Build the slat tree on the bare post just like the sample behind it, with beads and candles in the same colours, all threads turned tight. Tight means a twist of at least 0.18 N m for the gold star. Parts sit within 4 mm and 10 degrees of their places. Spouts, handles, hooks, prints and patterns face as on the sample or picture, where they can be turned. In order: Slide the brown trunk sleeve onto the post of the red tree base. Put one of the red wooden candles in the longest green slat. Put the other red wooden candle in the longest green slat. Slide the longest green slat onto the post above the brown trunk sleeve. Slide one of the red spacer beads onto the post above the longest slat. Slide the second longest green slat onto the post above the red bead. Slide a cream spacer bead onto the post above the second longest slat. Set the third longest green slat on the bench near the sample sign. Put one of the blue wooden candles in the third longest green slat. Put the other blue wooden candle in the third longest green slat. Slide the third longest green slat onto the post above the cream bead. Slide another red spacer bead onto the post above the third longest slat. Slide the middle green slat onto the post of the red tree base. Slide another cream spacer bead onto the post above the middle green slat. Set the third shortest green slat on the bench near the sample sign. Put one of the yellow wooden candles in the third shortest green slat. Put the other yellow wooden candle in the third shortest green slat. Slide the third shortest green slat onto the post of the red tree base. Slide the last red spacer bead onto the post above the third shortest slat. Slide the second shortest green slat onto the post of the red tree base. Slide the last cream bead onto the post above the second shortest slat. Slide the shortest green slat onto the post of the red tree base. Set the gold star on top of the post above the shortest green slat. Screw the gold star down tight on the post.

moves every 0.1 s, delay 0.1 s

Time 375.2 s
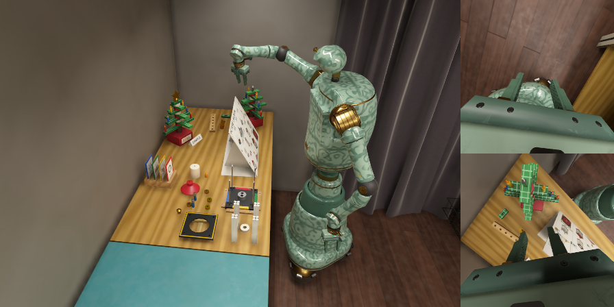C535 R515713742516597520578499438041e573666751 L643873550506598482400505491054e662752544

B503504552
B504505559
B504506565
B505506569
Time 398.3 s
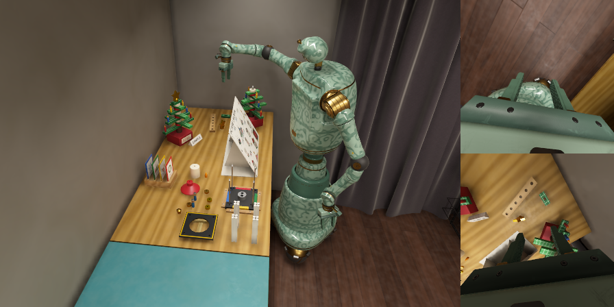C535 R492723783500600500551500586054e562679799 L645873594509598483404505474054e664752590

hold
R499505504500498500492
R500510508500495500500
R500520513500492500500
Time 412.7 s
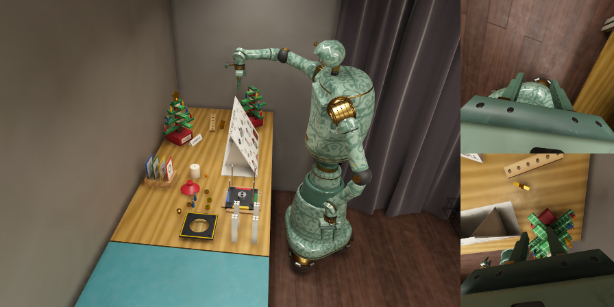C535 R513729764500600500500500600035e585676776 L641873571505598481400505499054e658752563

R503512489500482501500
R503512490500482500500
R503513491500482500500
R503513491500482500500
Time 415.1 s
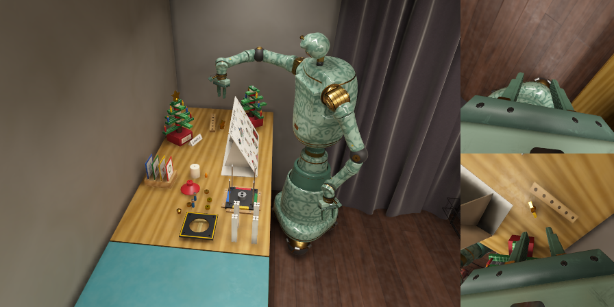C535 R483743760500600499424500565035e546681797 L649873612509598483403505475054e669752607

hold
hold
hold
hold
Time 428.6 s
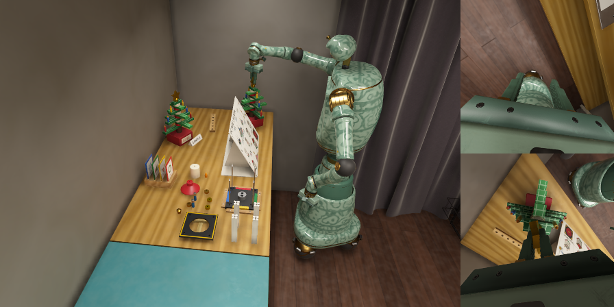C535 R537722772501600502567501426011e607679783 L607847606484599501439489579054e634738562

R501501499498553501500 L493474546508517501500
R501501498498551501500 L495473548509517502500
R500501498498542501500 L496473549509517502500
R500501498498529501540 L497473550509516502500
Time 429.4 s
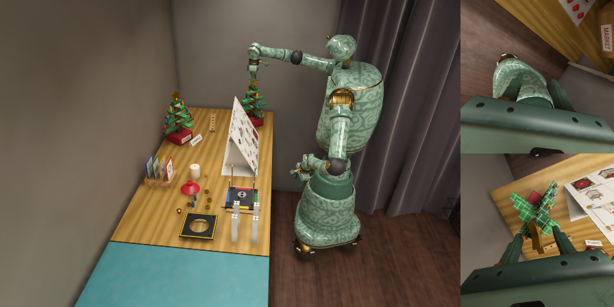C535 R537723771501600500479500402074e607682783 L602824647485593534485464592054e624741566

L495471549509516506500
L494471548509515507500
L493472547508515508500
L493472547508515508500e487512522
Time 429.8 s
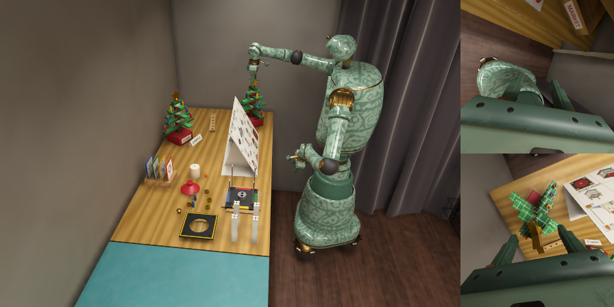C535 R537723771500600500479500402080e607682783 L599812668486586548510453587054e617746573

L491472546507514509500
R501500500500498500500 L489473545507514510500
R501499500500488500500 L487473544506514512500
R500498500500476500500 L485474543505513512500
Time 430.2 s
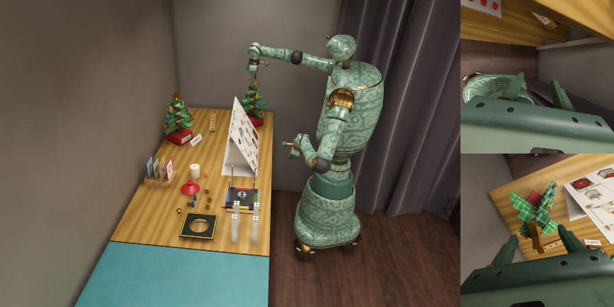C535 R537723771500600500482500402080e607682783 L595801687485579560535448578054e610750584

R500498500500462501500 L484474543504513513500
R501499500500452501500 L482475542504512514500
R501500501500447501500 L479475542503511515500
R500499500500446501500 L476475541502511515500
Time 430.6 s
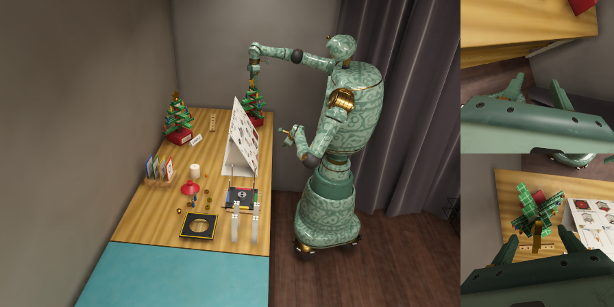C535 R537722771500600500540500408080e607679784 L587790705482572567559453566054e600751598

R500499500501446501500 L474475541500510515500
R500500500501446501500 L471476541500509516500e477493538
R500499501500446500500 L469476539499508516500e479490538
R500499501500447500500 L468477536498507516500e479486536
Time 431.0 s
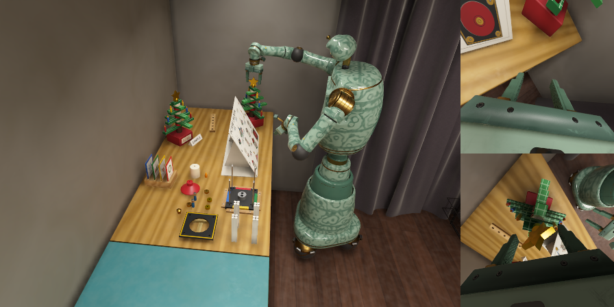C535 R537722772500600500593500465080e607676784 L575780723476567570577469556054e589748614

R499499499500446501500 L469479532497505514500e481484533
R500500499500446501500 L472482527497504512500e484485529
R500499500501446501500 L475484521497503511500
R500499500501446501500 L478487517497502509500
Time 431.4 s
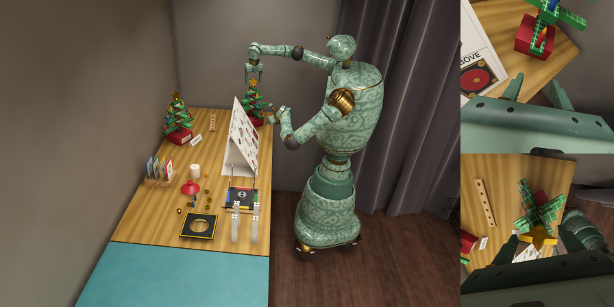C535 R537722772500600500591500541080e608674783 L562772736468565569585488551054e581741627

R500499499500447501500 L482490513497501507500
R500499499500447501500 L486492510498500505500
R500499499500446501500 L490494507499500504500
R500499499500446500500 L493496504499500503500
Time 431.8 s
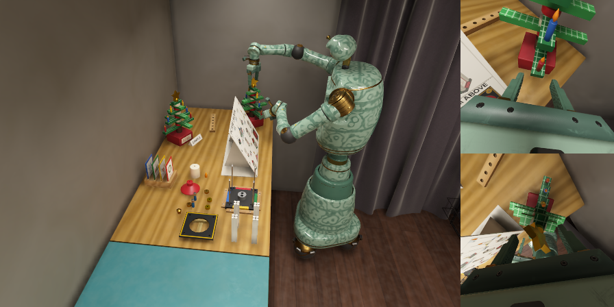C535 R536722772500600500535500594080e608672783 L555768741463564567587498550054e579737632

R500500499501446500500
R500499499501447501500 L499499500
R501499499500446501500
R501499499500446501500
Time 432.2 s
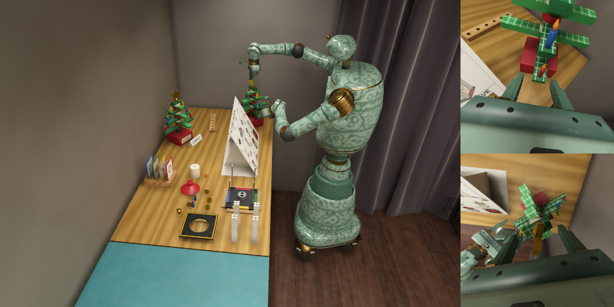C535 R536722771500600501458500591080e608670782 L553768742462564567587500550054e578736633

R501500499500447501500
R501499499500447500500
R501499499500446500500
R501499499500446501500
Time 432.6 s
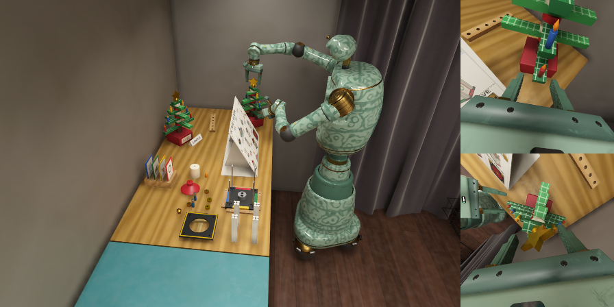C535 R536722771500600500410500543080e608669782 L553768742462564567587500550054e578737633

R501500499500446501500
R501500500501446501500
R501499500501446500500
R501499500500449500460
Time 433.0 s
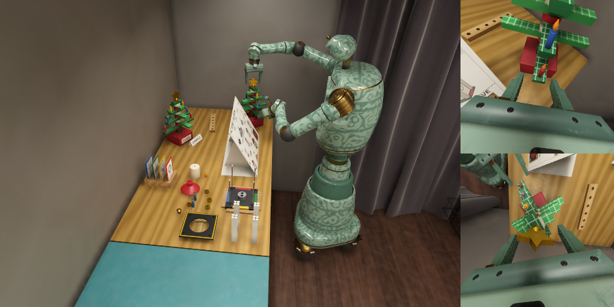C535 R537722771500600500410500456080e608667782 L553768742462564567587500550054e578737633

R501499500500459500460
R501499500500471501460
R501499500500484501460
R501500500500495500460
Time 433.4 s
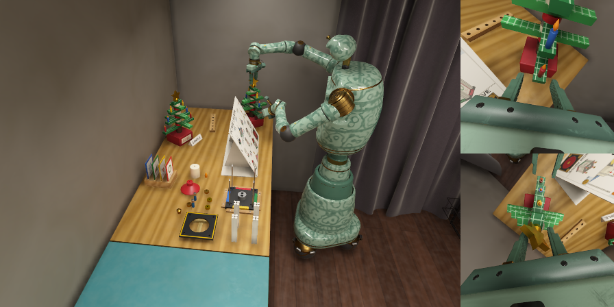C535 R537722771500600500445500416026e609666782 L553768742462564567587500550054e578737633

hold
hold
hold
hold
R500501499499512500500e500505502 L499503503e500499500
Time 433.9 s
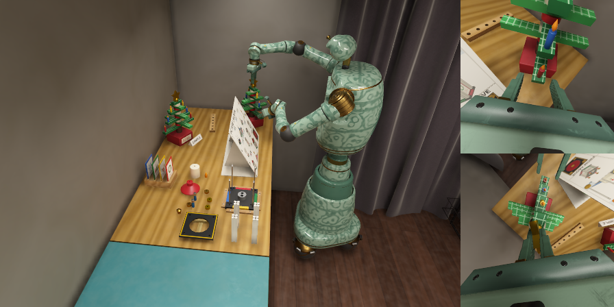C535 R537722771500600501447500415011e608666782 L553768742462564567587500550054e578737633

R500501499499525500500 L497507507e503501508
R500501499499539500500 L496509510
R499501499499548500500 L496510510
R499501499499553500500 L496509509
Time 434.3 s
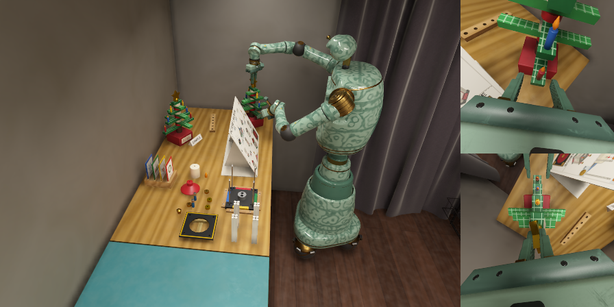C535 R537722771500600501417500444011e608667782 L552771745462564567587500550054e579737637

R499501499499554500500 L497508507
R499501499499554500500 L498504504
R499502499498554500500 L499501501500500500460
R499501500498554500500 L500500500500500500460
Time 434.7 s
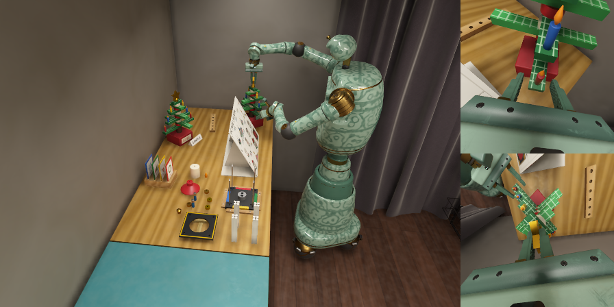C535 R537722771500600501402500519011e608669782 L551773748462564567587500550054e580736639

R499501500498554500500 L500500500500500500460
R498502500499554500500 L500500500500500500490
R498502501499554500500 L500500500500500500490
R499502501499554501500e500510504 L501500500500500500490
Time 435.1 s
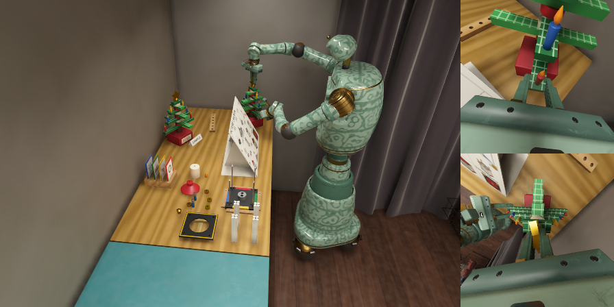C535 R537722771501600501436500577011e607669782 L550773748462564567587500550029e580736639

R499502501499554501500 L501500500
R500502502499555500500
R500502502499555500500
R500502502499554500500
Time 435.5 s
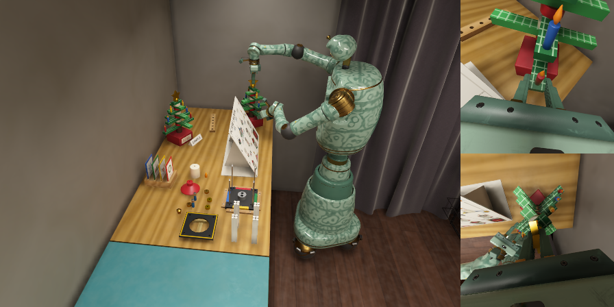C535 R536722771501600501519499598011e607672782 L550773748461564566587500550029e580737639

R500502502499554500500
R500502503499554500500
R501502503499555500500
R501502503499555500500
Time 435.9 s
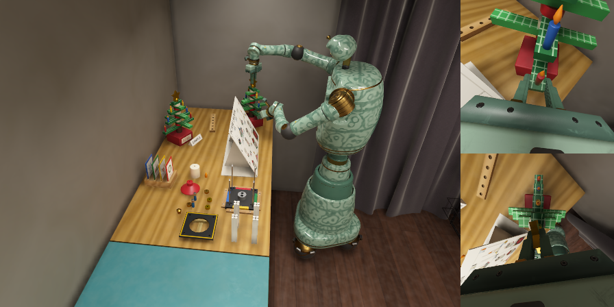C535 R536722771501600501582499557011e607674783 L550773748462564567587500550029e580737639

R501502502499554500500
R502502502499554500500
R502502502499554500500
R502502502499554500500
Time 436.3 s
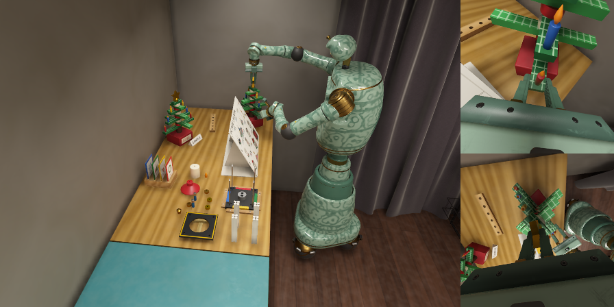C535 R537722771500600501598500482011e607676783 L551773748462564567587500549029e580737639

R502502501499555500500
R501502501499554500500
R502502500499554500500
R502502500499554500500e501512502
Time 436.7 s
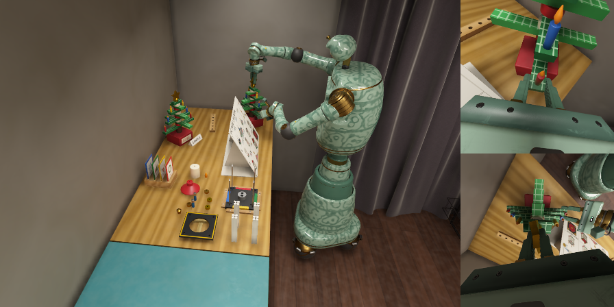C535 R537722771500600501557501418011e607679783 L551773748462564567587500549029e580737639

R502502500498553500500
R501502500498543500500
R501502500499530500540
R501502500499516500540
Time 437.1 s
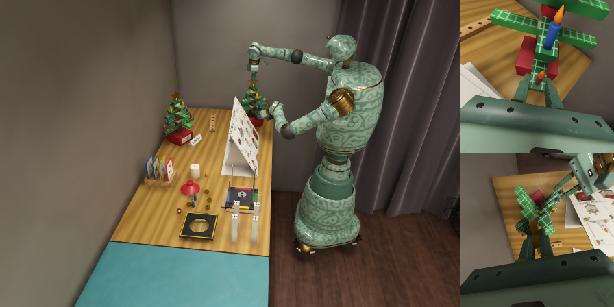C535 R537722771500600501494501400011e607682783 L551773748462564567587500549029e580736639

R501501500499506500540
R500499499499501501529
R500499499
hold
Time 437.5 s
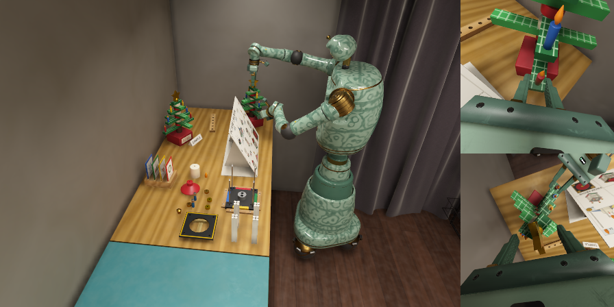C535 R537723771500600500484500401080e607682784 L551773748462564567587500549029e580736639

R500500500500498500500
R500499500500488500500
R501498500500475500500
R501498500500462500500
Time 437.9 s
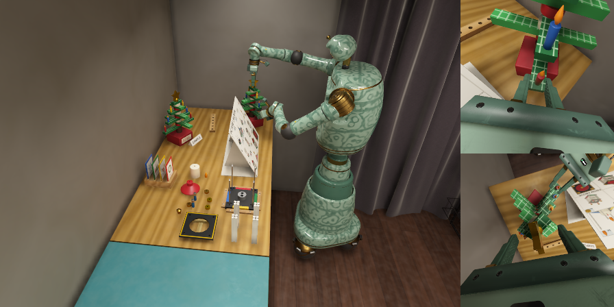C535 R537723771500600500497500400080e607681784 L551773748462564567587500549029e580736639

R500499500500452500500
R500499500500447501500
R500499500500446501500
R500499501501446501500
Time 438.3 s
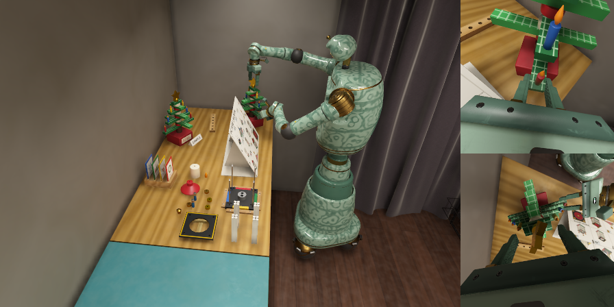C535 R537722771500600500562500422080e607678784 L551773748462564567587500549029e580736639

R500500501501447501500
R500499500500447501500
R500500500500446500500
R499499500501446501500
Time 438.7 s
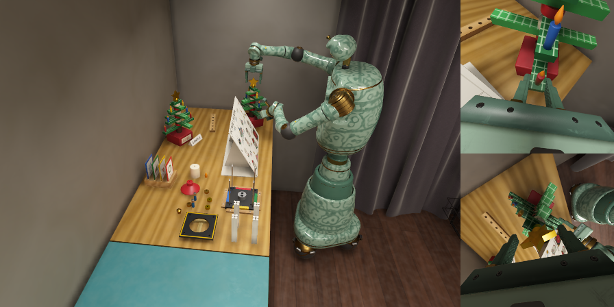C535 R537723772500600500599500489080e608675784 L551773748462564567587500549029e580736639

R499499499501446501500
R500499500500446501500
R500499500500446500500
R499500500500447501500
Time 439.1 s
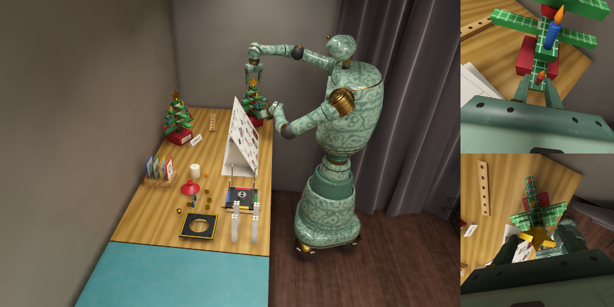C535 R537722772500600500578500563080e608673783 L551773748462564567587500549029e580736639

R499500499500447501500
R500499499500446501500
R500499499501446501500
R500500499501446501500
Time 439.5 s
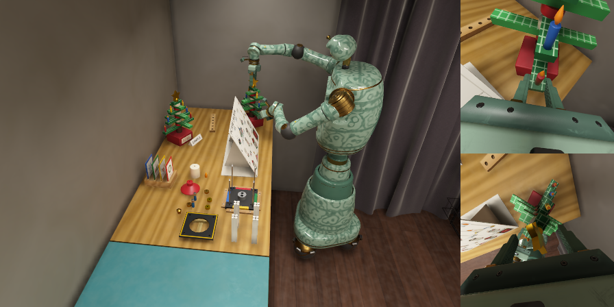C535 R536722772500600500510500600080e608671783 L551773748462564567587500549029e580736639

R500500499500446501500
R500499499500446500500
R501499499501447500500
R501499499500447501500
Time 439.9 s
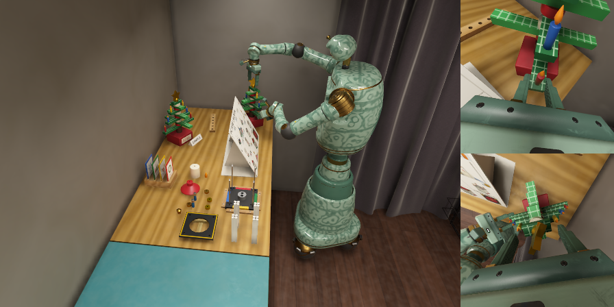C535 R536722771500600500436500577080e608669782 L551773748462564567587500549029e580736639

R501499499500446501500
R501500499500446501500
R501500499501446500500
R501500500501446500500
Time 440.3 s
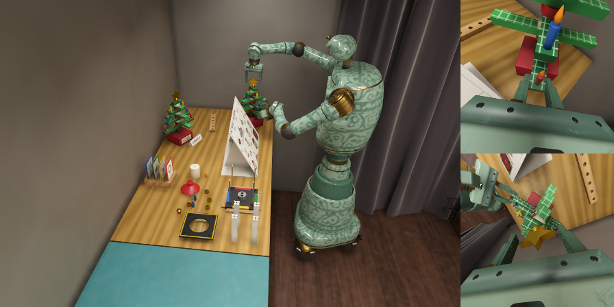C535 R536723771500600500400500509080e608668782 L551773748462564567587500549029e580736639

R501499500500446500500
R501499499500447501500
R501499500500449501460
R501499500500458500460
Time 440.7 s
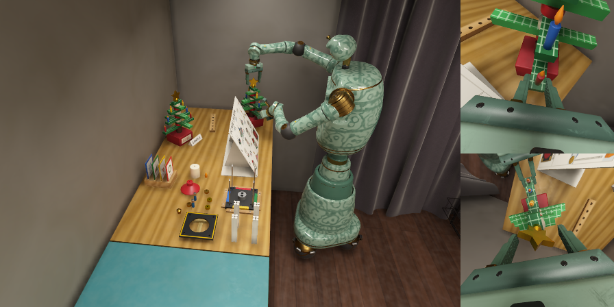C535 R537723771499600500423500436080e609667782 L551773748462564567587500549029e580736639

R500500500500471500460
R500500500500485500460
R501500500500495500465
hold
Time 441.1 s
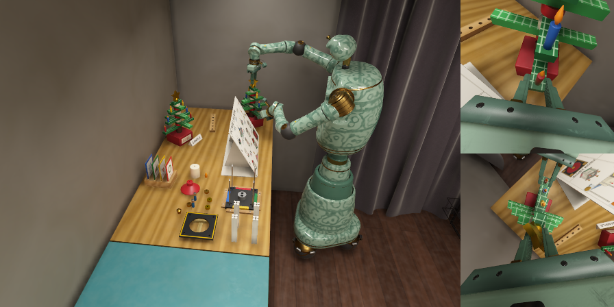C535 R537723771500600500452500412011e608666782 L551773748462564567587500549029e580737639

hold
hold
hold
R500500499499512500500e499504502
R500500499499525500500
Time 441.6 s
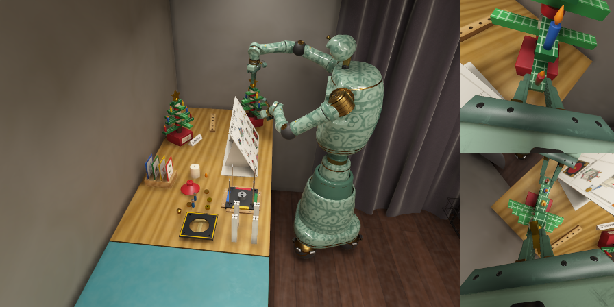C535 R537723771500600500450500413011e608667782 L551773748462564567587500549029e580737639

R500500499499539500500
R500500499499549500500
R500500499499553500500
R499500499499553500500
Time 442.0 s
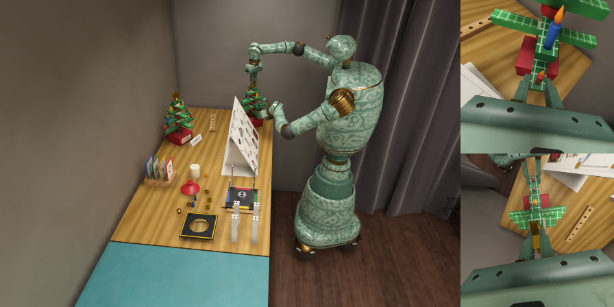C535 R537723771500600501410500457011e608668782 L551773748462564567587500550029e580737639

R499500499499554500500
R499500499499554500500
R499500499499554500500
R499500499499554500500
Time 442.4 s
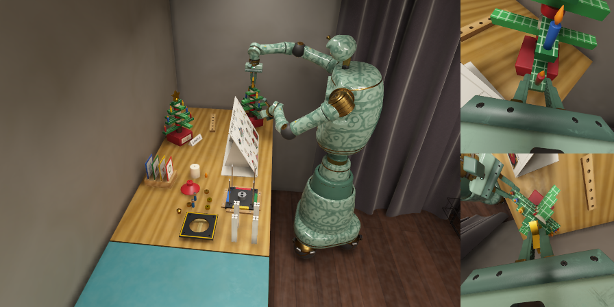C535 R537723771500600501406500534011e608669782 L551773748462564567587500550029e580737639

R499500500499554500500
R499500500499554500500e500509502
R499500501499554500500
R499500501499554500500
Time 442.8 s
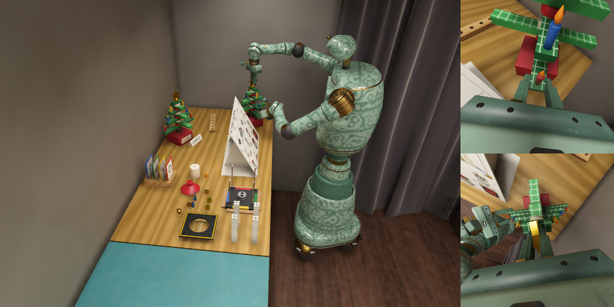C535 R536723771501600501459499591011e607671782 L550773748461564566587500550029e580737639

R499500501499554500500
R500500501499554500500
R500500502499554500500
R500500502499554500500
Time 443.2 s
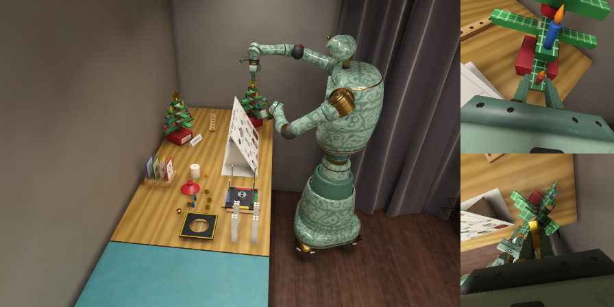C535 R536723771501600501535499594011e607673783 L550773748461564566587500550029e580737639

R501500502499554500500
R501500502499554500500
R501500502499554500500
R501500502499554500500
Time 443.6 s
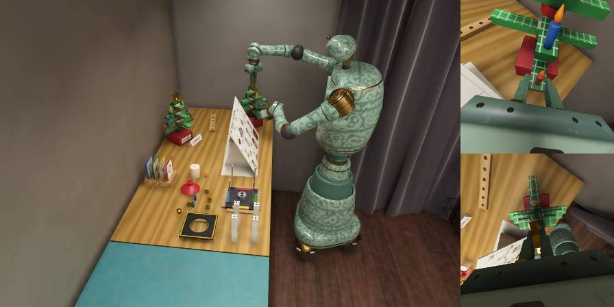C535 R536723771500600501591499541011e607675783 L550773748462564567587500550029e580737639

R502500502499554500500
R502500502499554500500
R502500501499554500500
R502500501499554500500
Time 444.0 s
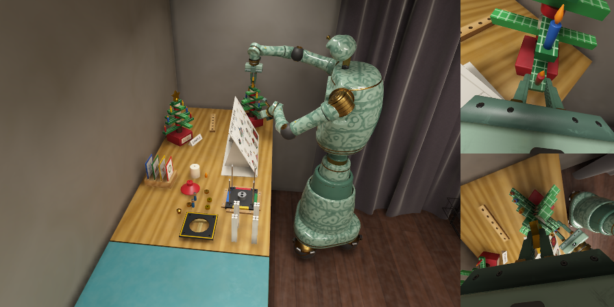C535 R537723771500600501593500464011e607677783 L551773748462564567587500549029e580737639

R502500500499554500500
R501500500499554500500
R501501500498554500500e499512501
R501500500498552500500
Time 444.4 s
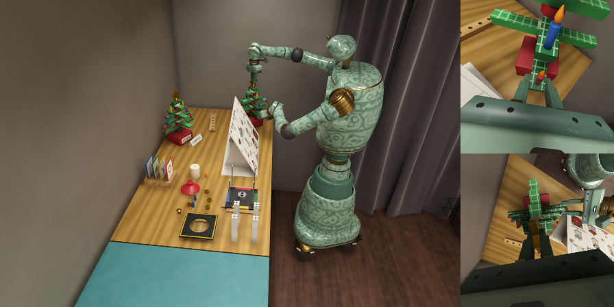C535 R537723771500600501540501408011e607680783 L551773748462564567587500549029e580737639

R501501499499542500500
R501500499499529500540
R501500499499515500540
R501500500499505501540
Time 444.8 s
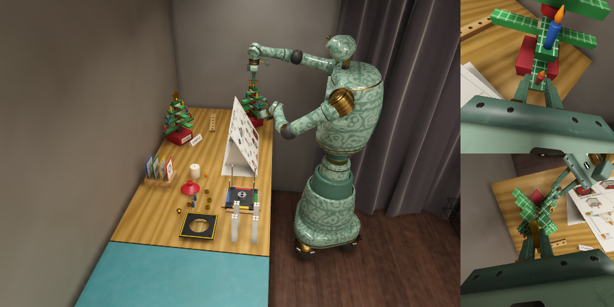C535 R537723771501600501486501401035e607682783 L551773748462564567587500549029e580737639

R500500500499501501530
hold
hold
R501499500500497500500
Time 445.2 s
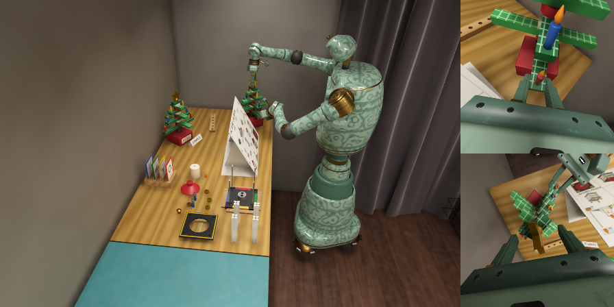C535 R537723771500600500484500401080e607682784 L551773748462564567587500549029e580737639

R501499500500487500500
R501499500500475500500
R500499500501462500500
R500499500501452501500
